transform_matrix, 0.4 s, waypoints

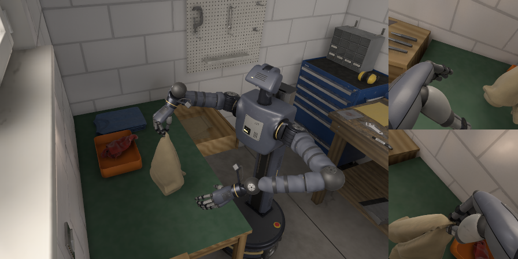R 591 -161 544, 0 0 -100, 100 -3 0, 0, tips 13 38 124, 22 51 126, 2 49 127, -12 47 121, -28 49 109. L 563 125 353, 6 -82 -57, -100 -8 0, 96, tips 15 12 123, 21 -106 124, 4 -106 125, -13 -107 121, -28 -104 102. Base. Camera 1172 766 1333, -52 -63 -58, -77 63 1
right matrix: 0.030 1.000 0.000 0.591 1.000 -0.030 0.001 -0.161 0.001 0.000 -1.000 0.544; gripper: 0.000; thumb: 0.013 0.038 0.124; index: 0.022 0.051 0.126; middle: 0.002 0.049 0.127; ring: -0.012 0.047 0.121; little: -0.028 0.049 0.109
left matrix: 0.048 -0.997 0.062 0.563 -0.572 -0.078 -0.817 0.125 0.819 0.004 -0.574 0.353; gripper: 0.096; thumb: 0.015 0.012 0.123; index: 0.021 -0.106 0.124; middle: 0.004 -0.106 0.125; ring: -0.013 -0.107 0.121; little: -0.028 -0.104 0.102
base: 0.000 0.000 0.000

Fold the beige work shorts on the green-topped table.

right matrix: 0.031 1.000 0.000 0.591 1.000 -0.031 0.001 -0.161 0.001 0.000 -1.000 0.545; thumb: 0.019 0.069 0.108; index: 0.018 0.030 0.116; middle: 0.005 0.038 0.120; ring: -0.013 0.047 0.121; little: -0.028 0.050 0.109
left matrix: 0.048 -0.997 0.062 0.562 -0.572 -0.078 -0.817 0.125 0.819 0.004 -0.574 0.353; middle: 0.004 -0.106 0.126; little: -0.028 -0.105 0.102
base: 0.000 0.000 0.001
